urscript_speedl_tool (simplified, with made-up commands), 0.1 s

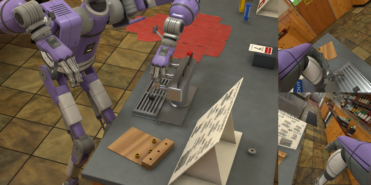R -197 787 1235, 13 99 -4, 76 -12 -64, 96, tips 15 -12 123, 21 106 124, 4 106 125, -13 107 122. L 118 1032 1634, 0 100 1, 42 -1 91, 22, tips 16 -25 124, 24 -61 125, 5 -64 125, -10 -40 61. Base. Camera 1212, 2 56 83, 100 -4 0

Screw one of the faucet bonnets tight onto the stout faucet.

right: speedl(in_tool([0.000, 0.000, 0.000, 0.00, 0.00, 0.00]), a=5)
right: rq_move(0)
right: set_thumb([0.000, 0.000, 0.000])
right: set_index([0.000, 0.000, 0.000])
right: set_middle([0.000, 0.000, 0.000])
right: set_ring([0.000, 0.000, 0.000])
left: speedl(in_tool([0.002, 0.008, 0.000, -0.05, -0.03, 1.71]), a=5)
left: rq_move(235)
left: set_thumb([0.000, 0.000, 0.000])
left: set_index([0.002, -0.006, 0.009])
left: set_middle([0.001, -0.011, 0.009])
left: set_ring([0.000, 0.000, 0.000])
set_base([0.000, 0.000, 0.00])
